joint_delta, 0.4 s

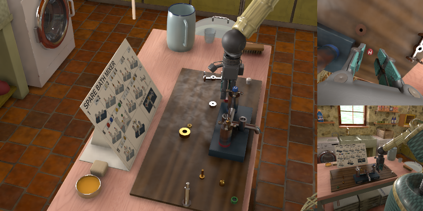R joints 152 32 18 121 -50 -50 44, 618 -254 917, 0 0 -100, -4 -100 0, 36. Torso joints 516. Base. Camera 796 1008 1925, 6 -75 -65, -100 -7 0

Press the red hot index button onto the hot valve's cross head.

R492496495503495514504500 B500500500
